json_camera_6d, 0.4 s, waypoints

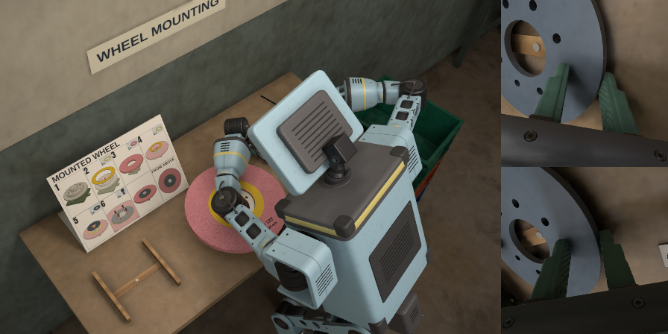R 170 -115 2200, -49 67 56, 75 -1 66, 30. L 31 -64 2153, 38 34 86, -81 58 13, 30. Base. Camera 1733, 6 -58 -81
{"right": {"position": [0.170, -0.115, 2.200], "rotation": [-0.448, -0.740, 0.501, 0.749, -0.005, 0.662], "gripper": 0.030}, "left": {"position": [0.031, -0.064, 2.153], "rotation": [0.450, 0.742, -0.497, -0.808, 0.576, 0.129], "gripper": 0.030}, "base": [0.000, 0.000, 0.000]}

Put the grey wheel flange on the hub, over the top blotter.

{"right": {"position": [0.162, -0.125, 2.179], "rotation": [-0.448, -0.740, 0.502, 0.742, 0.004, 0.670], "gripper": 0.028}, "left": {"position": [0.042, -0.080, 2.138], "rotation": [0.442, 0.747, -0.496, -0.807, 0.573, 0.144], "gripper": 0.028}, "base": [0.000, 0.000, 0.000]}
